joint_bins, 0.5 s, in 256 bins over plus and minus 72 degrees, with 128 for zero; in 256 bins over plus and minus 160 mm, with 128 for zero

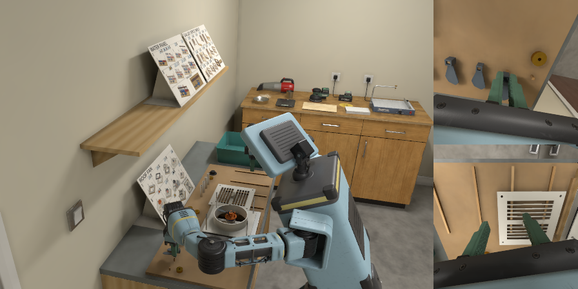R joints 121 79 -74 116 100 -107 22, 403 -410 184, 0 2 -100, -29 96 2, 60. L joints 116 38 -91 85 89 -89 51, 577 233 63, 0 2 -100, -6 100 2, 11. Torso joints 408. Base. Camera 33 1363 1141, 28 -86 -42, -95 -32 2

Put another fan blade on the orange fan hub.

128 128 128 128 128 128 128 139 141 117 135 139 139 114 174 0 127 128 128 128
